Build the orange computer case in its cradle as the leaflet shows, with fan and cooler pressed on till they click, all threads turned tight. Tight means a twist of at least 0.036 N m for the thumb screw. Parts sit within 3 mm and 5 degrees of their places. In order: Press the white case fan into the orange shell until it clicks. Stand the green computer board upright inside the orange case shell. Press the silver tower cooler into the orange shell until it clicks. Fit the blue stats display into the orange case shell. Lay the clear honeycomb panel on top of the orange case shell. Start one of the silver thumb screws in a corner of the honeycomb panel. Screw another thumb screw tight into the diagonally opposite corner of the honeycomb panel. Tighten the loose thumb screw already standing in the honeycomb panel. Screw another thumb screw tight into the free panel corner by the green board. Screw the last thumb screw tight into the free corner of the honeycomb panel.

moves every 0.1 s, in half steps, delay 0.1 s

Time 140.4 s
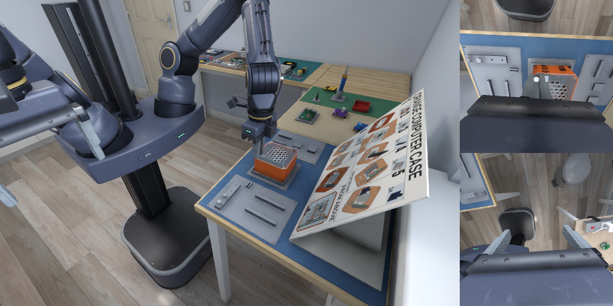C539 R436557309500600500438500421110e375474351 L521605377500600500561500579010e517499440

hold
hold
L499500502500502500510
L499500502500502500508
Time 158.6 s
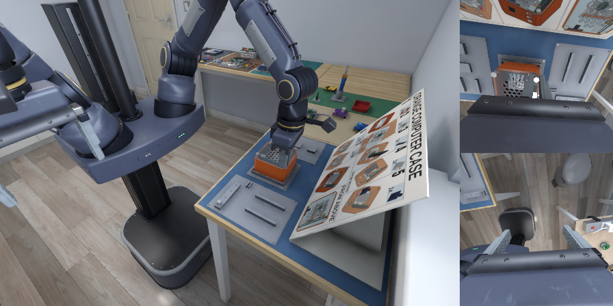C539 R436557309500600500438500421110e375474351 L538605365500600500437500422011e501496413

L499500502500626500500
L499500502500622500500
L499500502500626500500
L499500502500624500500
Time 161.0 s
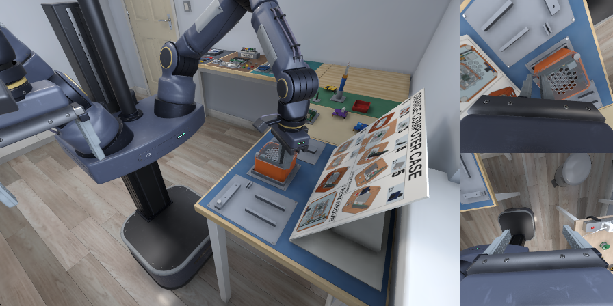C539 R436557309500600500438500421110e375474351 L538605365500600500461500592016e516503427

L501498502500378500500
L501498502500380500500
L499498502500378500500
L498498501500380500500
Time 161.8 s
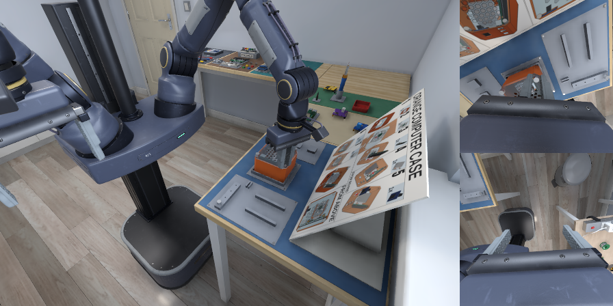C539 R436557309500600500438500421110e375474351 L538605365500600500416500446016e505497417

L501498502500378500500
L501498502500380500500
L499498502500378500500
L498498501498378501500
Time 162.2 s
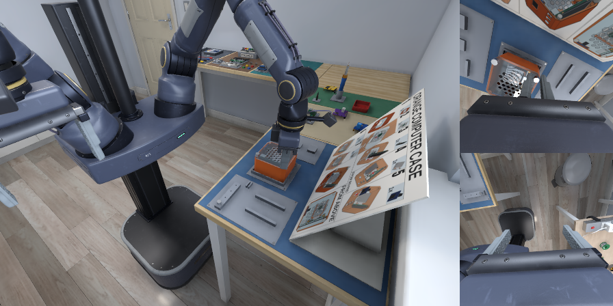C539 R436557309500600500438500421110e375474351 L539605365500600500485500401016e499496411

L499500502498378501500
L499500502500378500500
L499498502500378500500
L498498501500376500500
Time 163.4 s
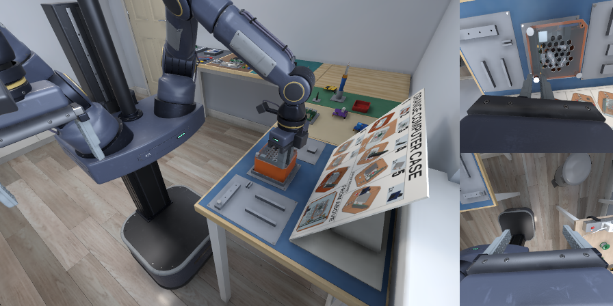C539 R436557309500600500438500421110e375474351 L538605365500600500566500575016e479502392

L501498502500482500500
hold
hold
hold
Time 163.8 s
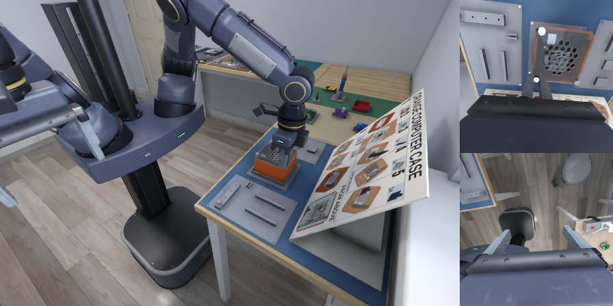C539 R436557309500600500438500421110e375474351 L538605365500600500556500583011e477503390

L499500502500502500490
hold
hold
L499500502500518500500
L499500502500540500500
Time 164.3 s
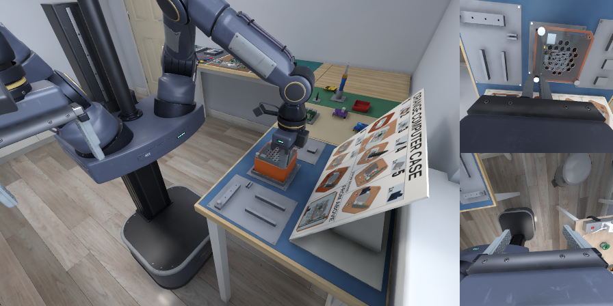C539 R436557309500600500438500421110e375474351 L538605365500600500558500582011e477503390

L499500502500576500500
L499500502500604500500
L499500502500622500500
L499500502500622500500
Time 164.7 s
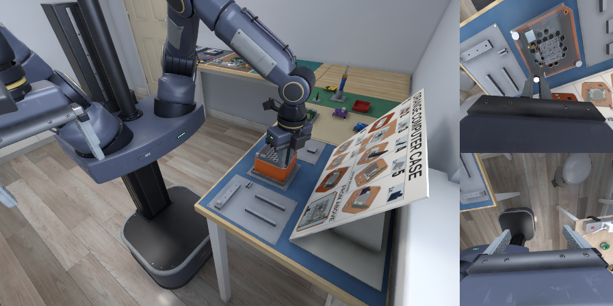C539 R436557309500600500438500421110e375474351 L538605365500600500593500537011e481501393

L499500502500624500500
L501500502498624501500
L501500502498626501500
L501500502500626500500
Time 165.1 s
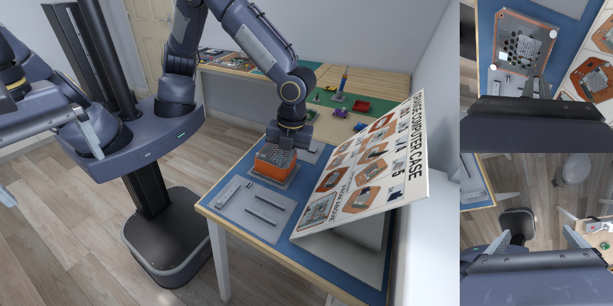C539 R436557309500600500438500421110e375474351 L538605365500600500587500452011e487497400

L501500502500622500500
L501500502500622500500
L499500502500622500500
L499500502500624500500
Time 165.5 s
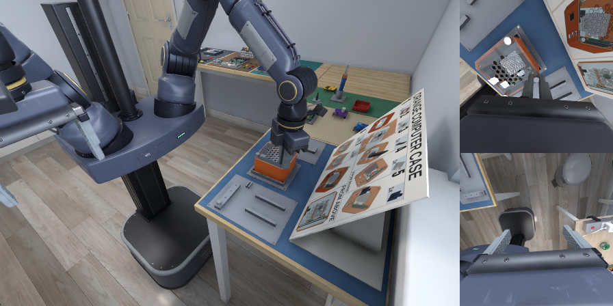C539 R436557309500600500438500421110e375474351 L538605365500600500519500402011e494496406

L499500502500624500500
L499500502500624500500
L499500502500622500500
L499500502500624500500
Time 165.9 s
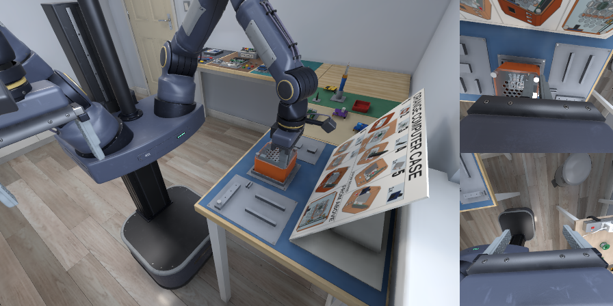C539 R436557309500600500438500421110e375474351 L538605365500600500437500423011e501496413

L499500502500624500500
L499500502500622500500
L499500502500622500500
L499500502500624500500
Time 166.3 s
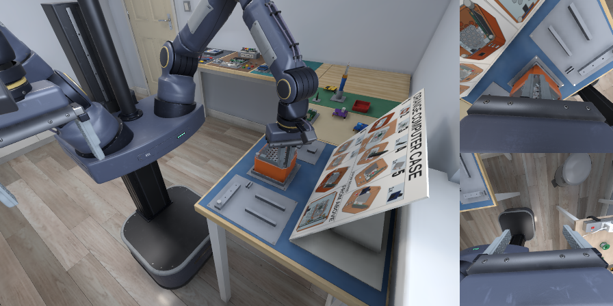C539 R436557309500600500438500421110e375474351 L538605365500600500400500499011e508498419

L499500502500626500500
L501500502500624500500
L501500502500624500500
L499500502500622500500
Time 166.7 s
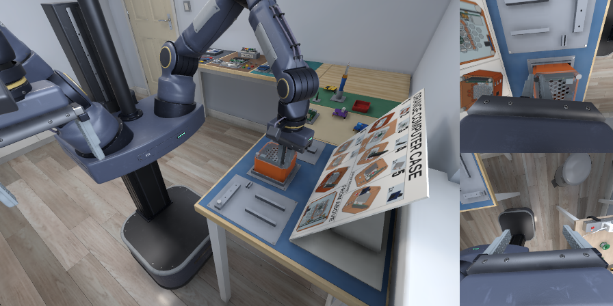C539 R436557309500600500438500421110e375474351 L538605365500600500435500576011e513501424

L499500502500624500500
L498500501500626500500
L498500501500624500500
L499500502500620500500
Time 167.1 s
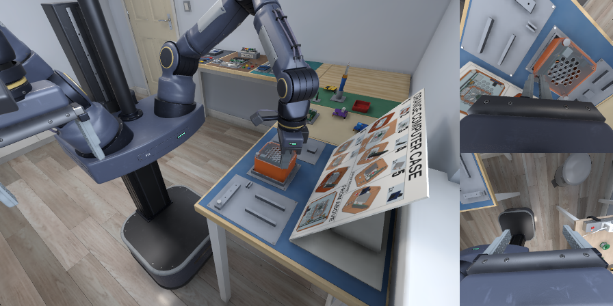C539 R436557309500600500438500421110e375474351 L538605365500600500518500598011e518504429

L499500502500608500500
L499500502500586500510
L499500502500548500506
L499500502500506500500
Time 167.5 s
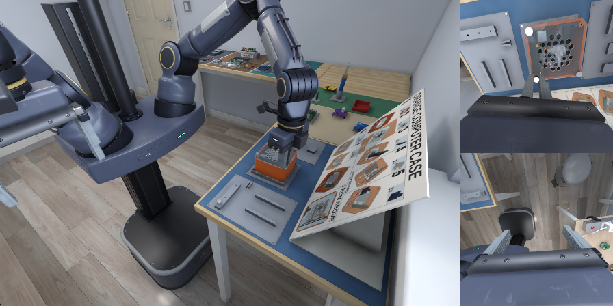C539 R436557309500600500438500421110e375474351 L538605365500600500577500564010e522508432

L499500502500450500500
L498498501498404501500
L500498500498382501500
L500498500500378500500
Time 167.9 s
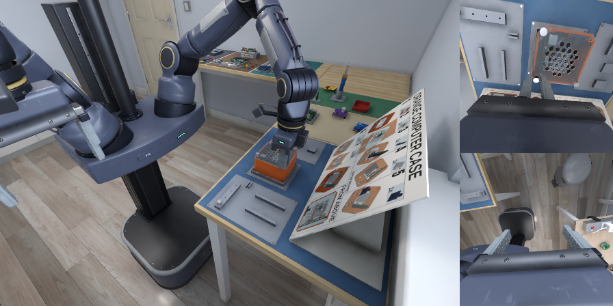C539 R436557309500600500438500421110e375474351 L538605365500600500543500590017e521507431

L498498501500380500500
L498498501500378500500
L499498502500380500500
L501498502500376500500
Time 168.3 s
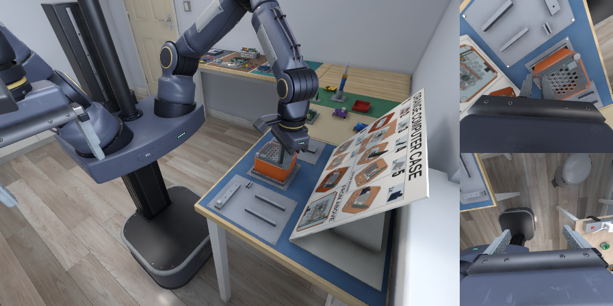C539 R436557309500600500438500421110e375474351 L538605365500600500461500592017e516503427

L499498502500376500500
L498498501500378500500
L498498501500380500500
L500498500500380500500
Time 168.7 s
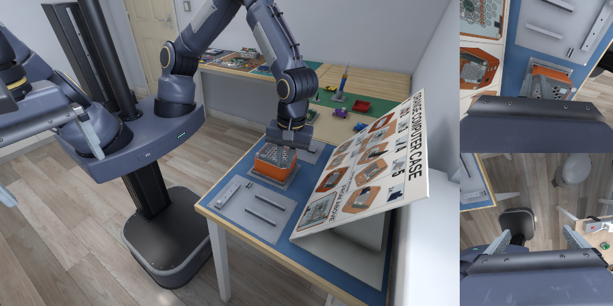C539 R436557309500600500438500421110e375474351 L538605365500600500404500529017e511499422

L499498502500378500500
L499498502500378500500
L499498502500376500500
L501500502500380500500
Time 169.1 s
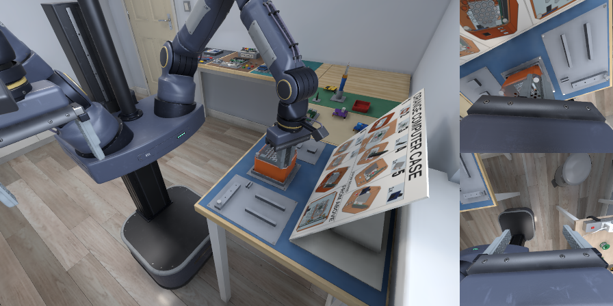C539 R436557309500600500438500421110e375474351 L538605365500600500416500446017e505497417

L499500502500380500500
L499500502500380500500
L499498502498378501500
L500498500498380501500
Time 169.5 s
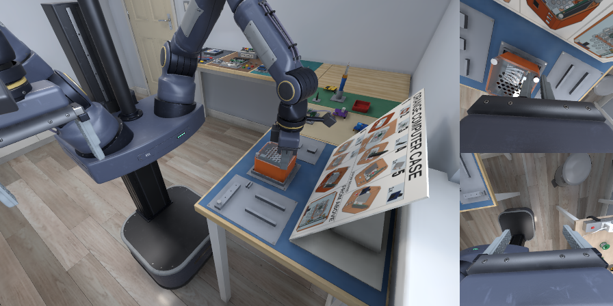C539 R436557309500600500438500421110e375474351 L538605365500600500485500401017e499496411

L499498502500376500500
L498500501500378500500
L499498502500380500500
L499498502500378500500
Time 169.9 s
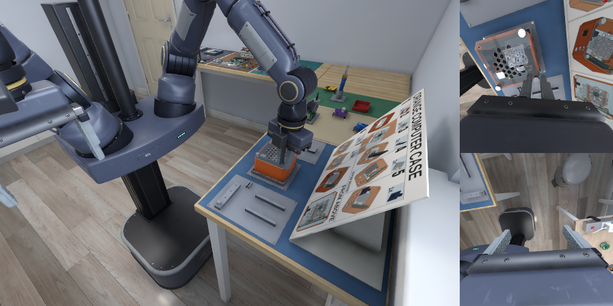C539 R436557309500600500438500421110e375474351 L538605365500600500567500425017e493496405

L499498502500380500500
L499500502500376500500
L501500502500380500500e464518463
L501500502500378500500
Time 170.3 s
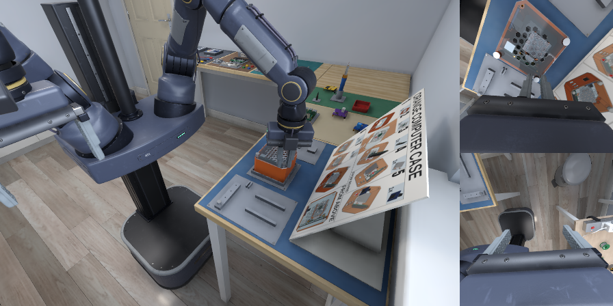C539 R436557309500600500438500421110e375474351 L538605365500600500600500503017e486498398

L500498500500380500500
L499498502500384500491
L499498502499420498500
L499500502500454500500
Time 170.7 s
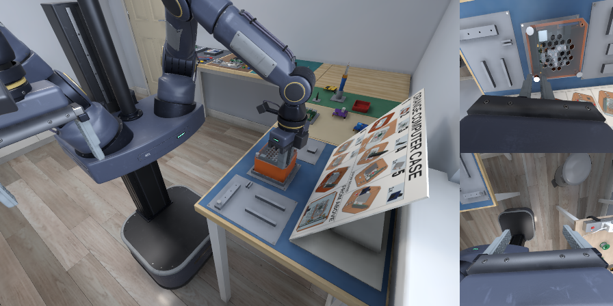C539 R436557309500600500438500421110e375474351 L538605365500600500567500574016e479502391

L501498502500482500500
hold
L499498502
hold
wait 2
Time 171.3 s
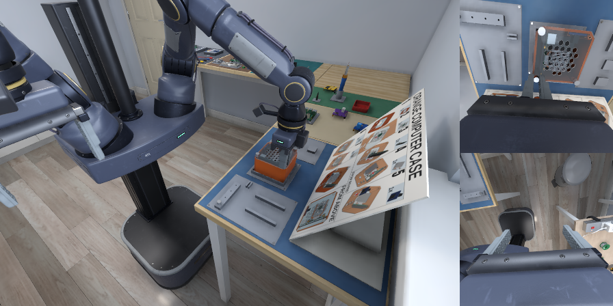C539 R436557309500600500438500421110e375474351 L538605365500600500557500582010e478503390

L499498502500518500500
L499500502500540500500
L499500502500574500500
L499500502500604500500
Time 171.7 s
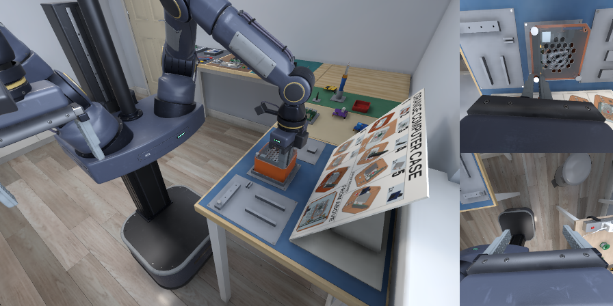C539 R436557309500600500438500421110e375474351 L538605365500600500571500570010e478502391

L501500502500620500500
L501500502500624500490
L501500502498624501500
L501500502498626501500
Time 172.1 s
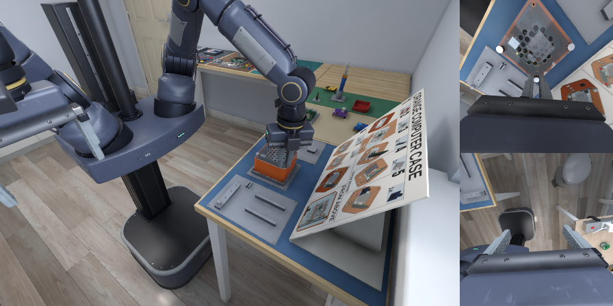C539 R436557309500600500438500421110e375474351 L538605365500600500600500493011e484499396

L499500502500624500500
L499500502500624500500
L499500502500624500500
L499500502500624500500
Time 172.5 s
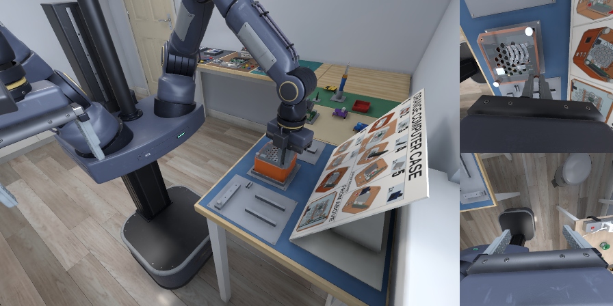C539 R436557309500600500438500421110e375474351 L538605365500600500559500419010e491496403

L499500502500622500500
L499500502500624500500
L499500502500622500500
L501500502500624500500
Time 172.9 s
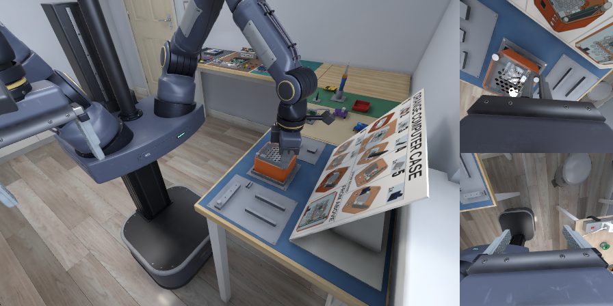C539 R436557309500600500438500421110e375474351 L538605365500600500475500403010e498496410

L501500502500622500500
L501500502500622500500
L499500502500622500500
L499500502500624500500
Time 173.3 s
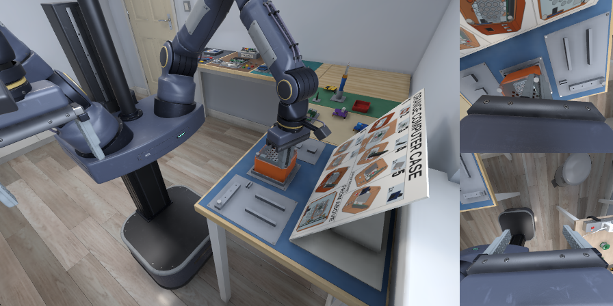C539 R436557309500600500438500421110e375474351 L538605365500600500410500457010e505497416

L499500502500624500500
L499500502500624500500
L499500502500624500500
L499500502500626500500
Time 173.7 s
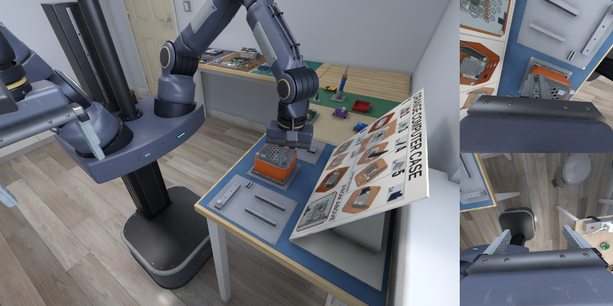C539 R436557309500600500438500421110e375474351 L538605365500600500409500542010e511499422

L499500502500624500500
L499500502500622500500
L499500502500624500500
L498500501500626500500
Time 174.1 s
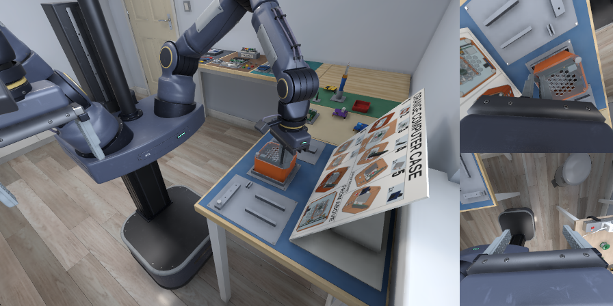C539 R436557309500600500438500421110e375474351 L538605365500600500474500597010e516503427

L498500501500622500500
L499500502500622500500
L499500502500610500500
L499500502500588500510
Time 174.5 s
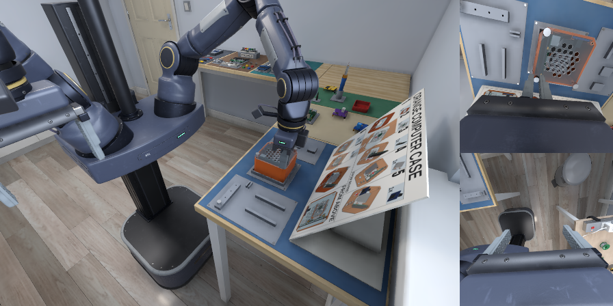C539 R436557309500600500438500421110e375474351 L538605365500600500557500582010e521507431

L499500502500548500506
L499498502500506500500
L499500502500448500500
L498500501500404500500
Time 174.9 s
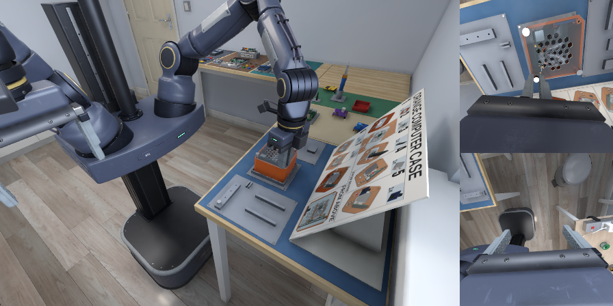C539 R436557309500600500438500421110e375474351 L538605365500600500575500567010e523508432

L498500501500382500500
L500498500500378500500
L501496502500378500500
L500496500499378498500
